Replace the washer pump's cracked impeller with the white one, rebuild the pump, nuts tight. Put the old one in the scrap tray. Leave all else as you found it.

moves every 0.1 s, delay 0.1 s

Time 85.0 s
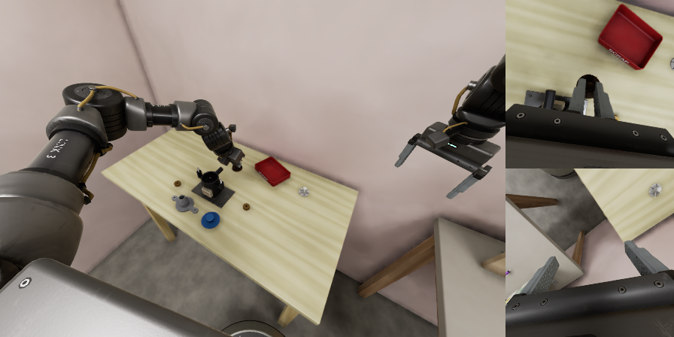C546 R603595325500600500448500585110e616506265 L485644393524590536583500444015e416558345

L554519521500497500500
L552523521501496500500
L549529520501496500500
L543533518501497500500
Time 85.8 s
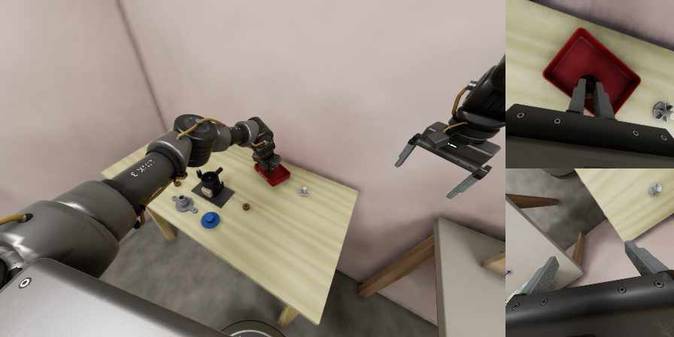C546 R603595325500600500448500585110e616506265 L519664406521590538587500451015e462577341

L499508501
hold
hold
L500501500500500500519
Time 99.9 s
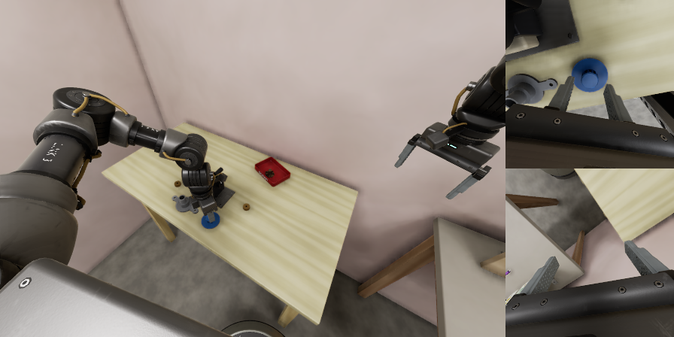C546 R603595325500600500448500585110e616506266 L457663345500600500550500413050e406560343

L499518499
L500517500
L500512500
L500506500
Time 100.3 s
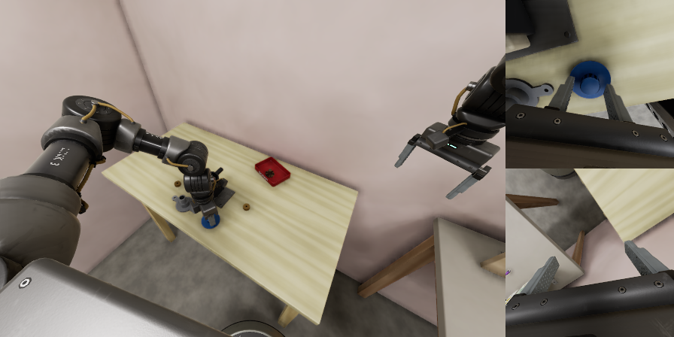C546 R603595325500600500448500585110e616506266 L457670345500600500550500413050e407564343

hold
hold
L500500500500500500477
hold
hold
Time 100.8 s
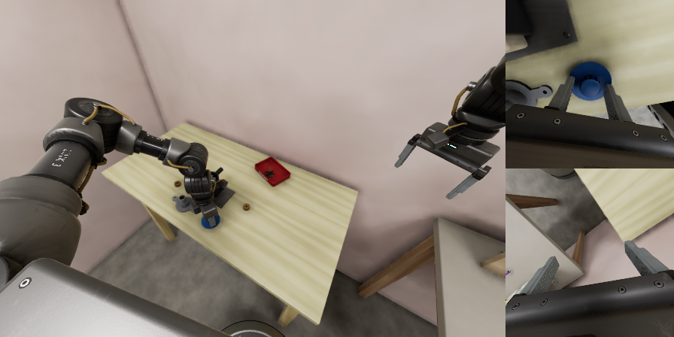C546 R603595325500600500448500585110e616506266 L457671345500600500550500413042e407565343

hold
L500499500
L500493500
L500485500500500500494
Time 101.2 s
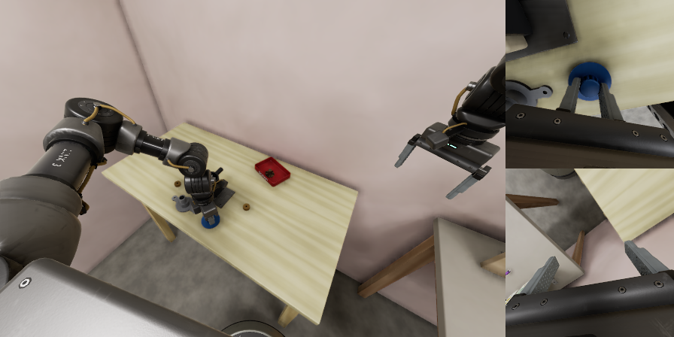C546 R603595325500600500448500585110e616506266 L457671345500600500550500413032e407565343

L500471502e497478500
Re500500500 L500458504e495469499
L499449511e494462497
L498446519
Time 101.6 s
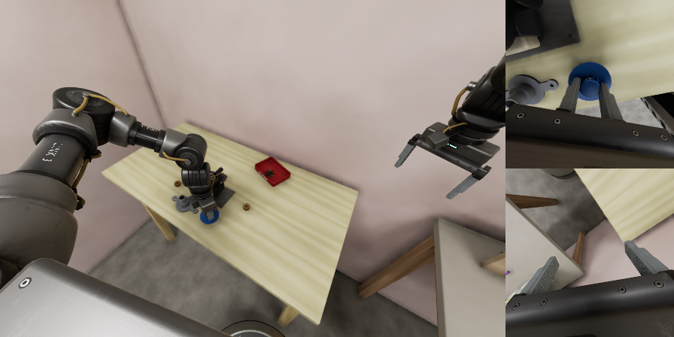C546 R603595325500600500448500585110e616506265 L457661345500600500550500413031e406558342

L498452532
L497461542
L495475552
L495486557
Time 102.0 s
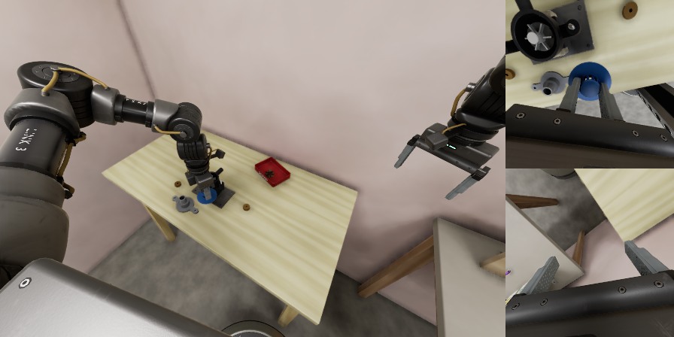C546 R603595325500600500448500585110e616507266 L456643357500600500550500413031e404546341

L495499555
L496507548
L497514531
L498515514
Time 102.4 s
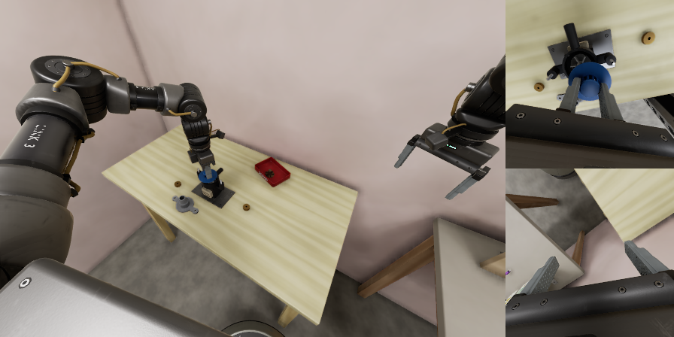C546 R603595325500600500448500585110e616507266 L454640377500600499550499413031e411546343

L499511503
hold
hold
hold
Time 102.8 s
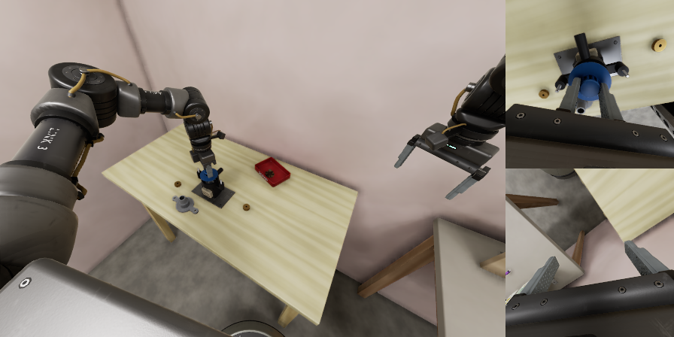C546 R603595325500600500448500585110e616507266 L454644381500600500550500413031e413549344

hold
L500501499
L500503499
L500505499
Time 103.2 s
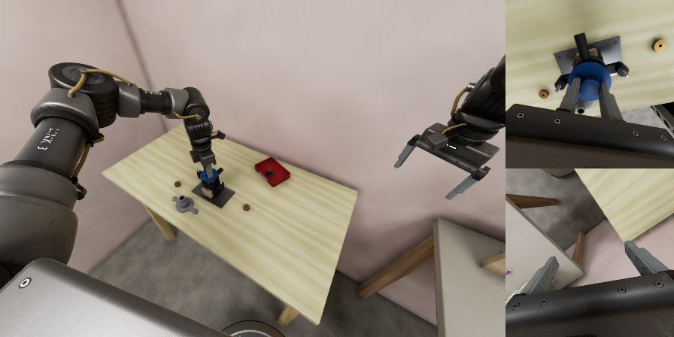C546 R603595325500600500448500585110e616507266 L454645381500600500550500413031e413549344

L500506499
L501506499
L501506500
L500506500
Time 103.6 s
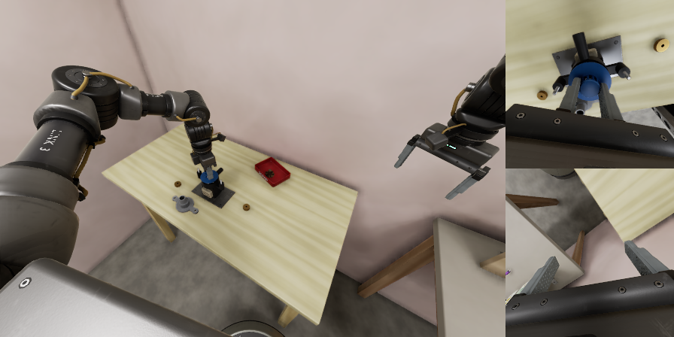C546 R603595325500600500448500585110e616507266 L454647380500600500550500413031e413550344

L500506500
L500504500
L500502500
hold
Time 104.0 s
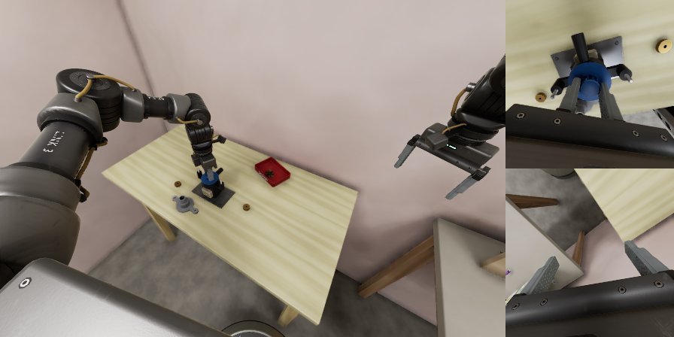C546 R603595325500600500448500585110e616507266 L454649381500600500550500413031e413551344

hold
L500501499500500500519
hold
hold
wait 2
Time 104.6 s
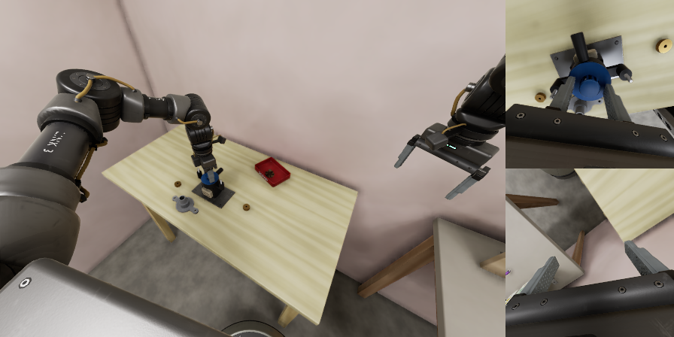C546 R603595325500600500448500585110e616507266 L454649380500600500550500413050e413552344

L500499500
L500496500
L500492500
L495487497500498500500
L487484492500493500500
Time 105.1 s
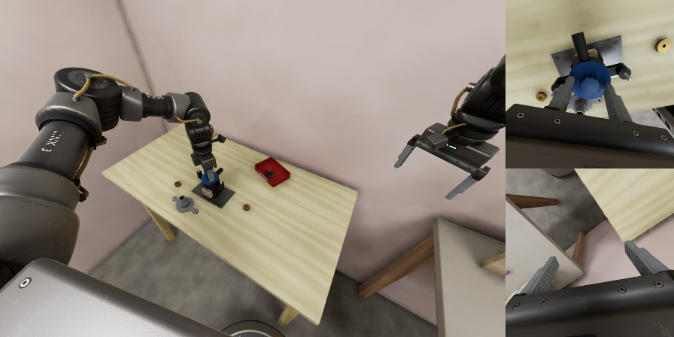C546 R603595325500600500448500585110e616507266 L454647380500600500550500413050e413551344

L475489485500488500496e472491490
L463499477500483500500
L456510473500482500500
L454516471500481500500
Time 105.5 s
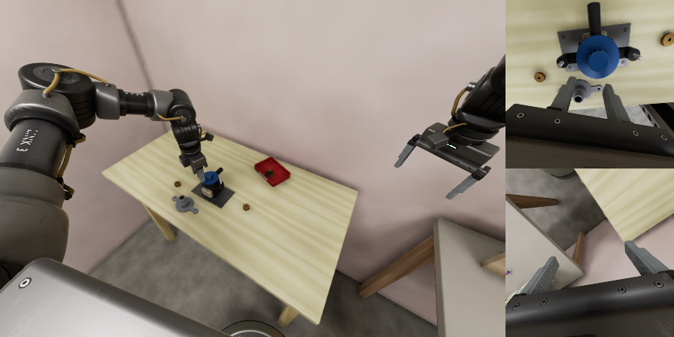C546 R603595325500600500448500585110e616506266 L443644374500600500564500423046e403548341

L459521475500482500500
L467525479499483500500
L478525486499487500500
L489521492500491500500
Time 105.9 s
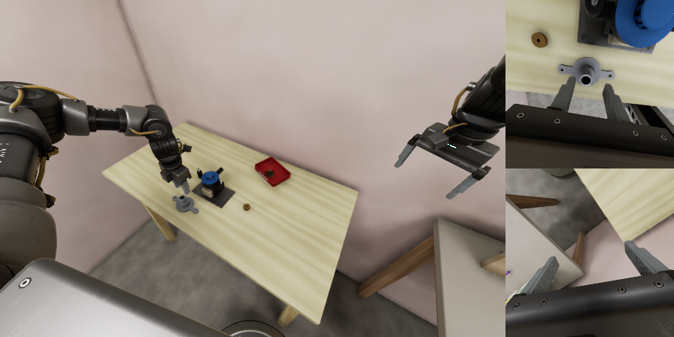C546 R603595325500600500448500585110e617506266 L429653365500600500580500440046e388553334

L496513498500495500500
hold
hold
hold
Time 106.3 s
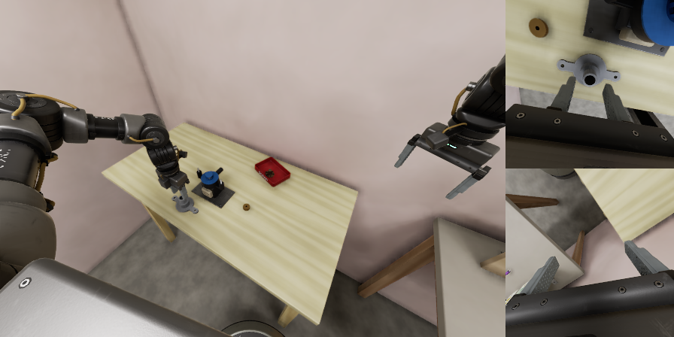C546 R603595325500600500448500585110e616506266 L427657364500600500584500445046e385557333

L501504500
L500509500
L500516500
L500520500
L500519500
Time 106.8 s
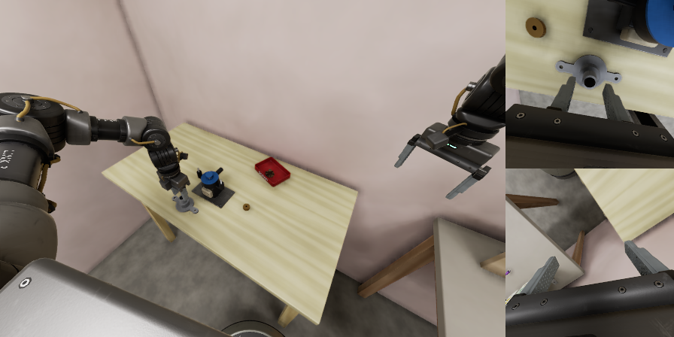C546 R603595325500600500448500585110e616506266 L427660364500600500584500445046e386558333

L500514499
L500507499
hold
hold
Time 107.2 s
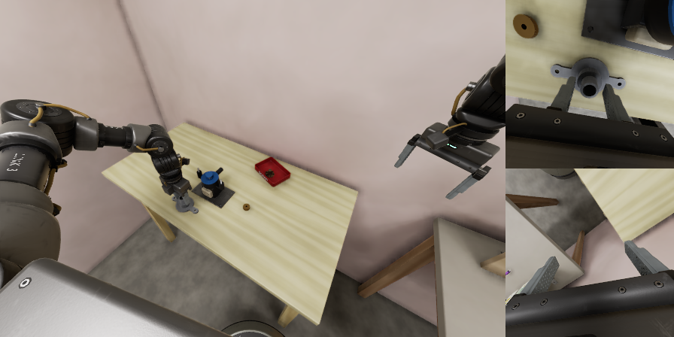C546 R603595325500600500448500585110e616506266 L427666364500600500584500445046e387562334

L500500500500500500472
hold
hold
hold
hold
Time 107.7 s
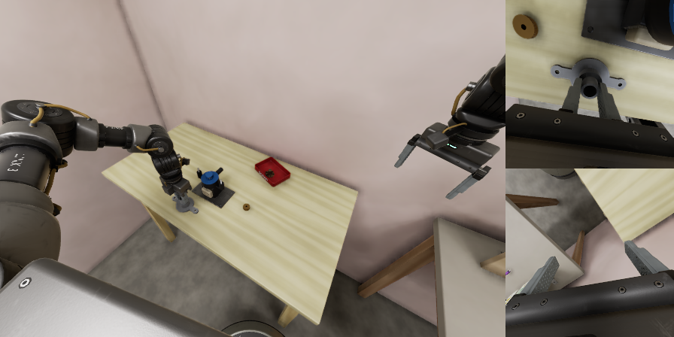C546 R603595325500600500448500585110e616506266 L427667364500600500584500445026e387562334

hold
L500498500
L500493500500500500490e500492500
L500486500
L501473501
L503461501
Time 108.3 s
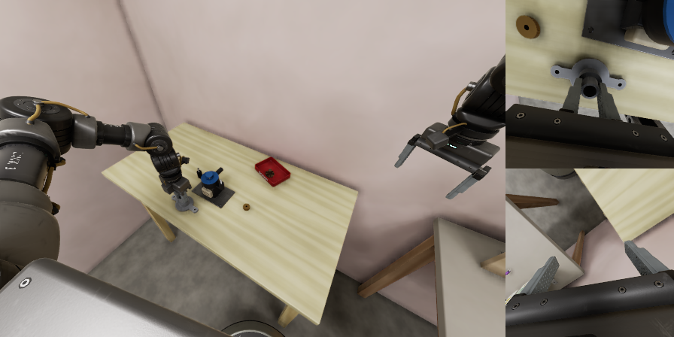C546 R603595325500600500448500585110e616506265 L427664364500600500584500445026e387559334

L507451504
L512448507
L521449513
L530456518
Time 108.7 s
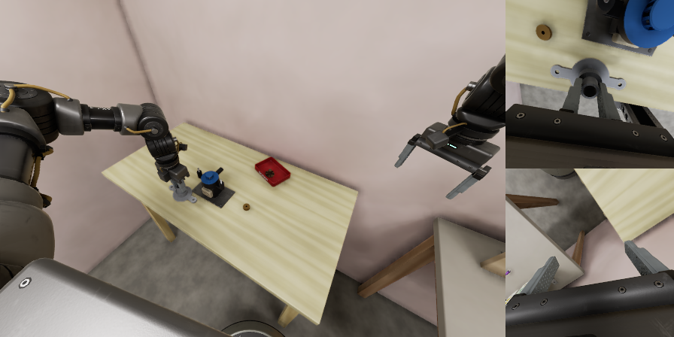C546 R603595325500600500448500585110e616506266 L429647366500600500584500445026e386551333

L539468524
L544479527e546485520
L545490528
L540497525
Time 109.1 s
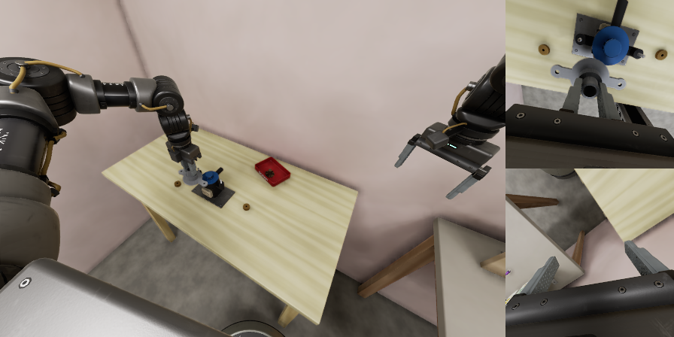C546 R603595325500600500448500585110e616506266 L443633374500600499584499445026e398543338

L527505516
L512509508
L502508502
hold
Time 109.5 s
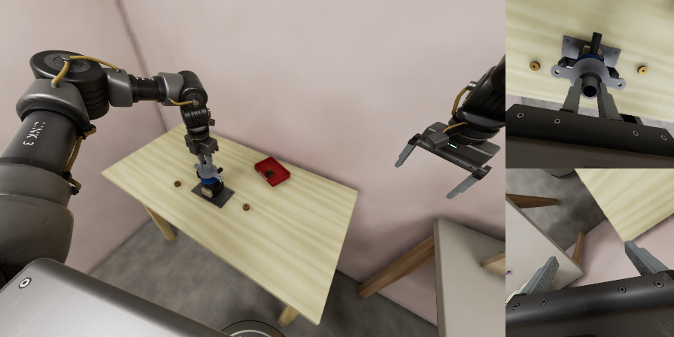C546 R603595325500600500448500585110e616506265 L454634380500600499584500445026e411543343

hold
hold
hold
hold
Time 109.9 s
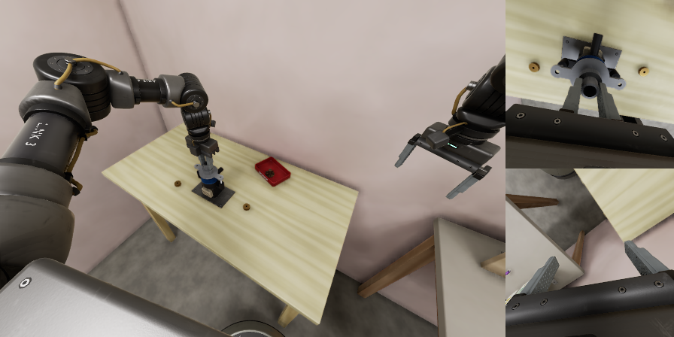C546 R603595325500600500448500585110e616506266 L454635381500600500584500445026e412544343

hold
L500502500500501500500
L500504500
L500506500
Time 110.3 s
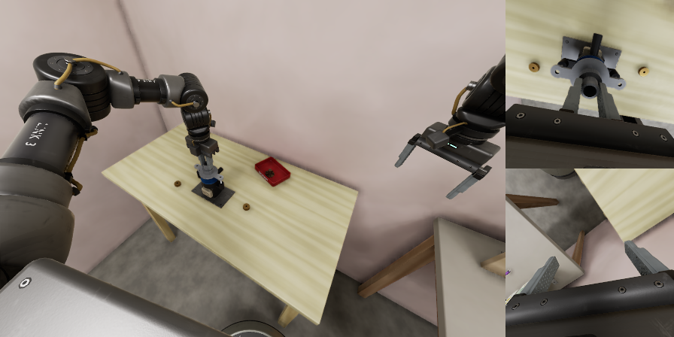C546 R603595325500600500448500585110e616506266 L454635381500600500584500445026e412544343

L500506500
L500506499
L500506499
L500506499
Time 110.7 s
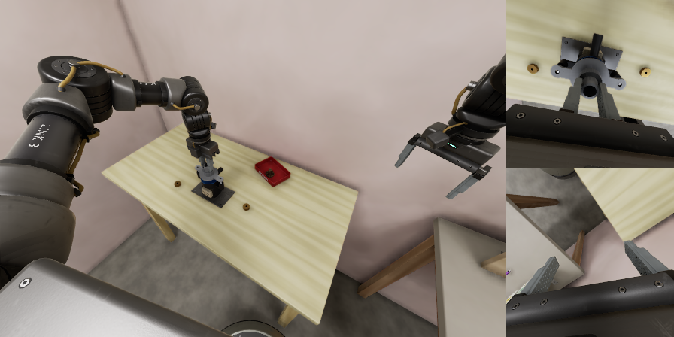C546 R603595325500600500448500585110e616506265 L454637381500600500583500445026e412546343

L500506500
L500506500
L500506500
L500505500
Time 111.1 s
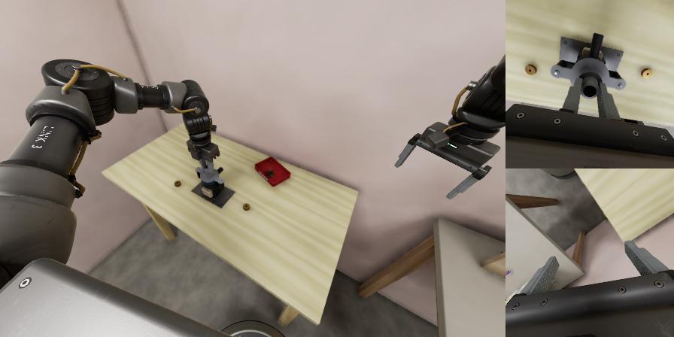C546 R603595325500600500448500585110e616506266 L454640381500600500583500445026e412547343

L500504500
hold
L500501500
hold
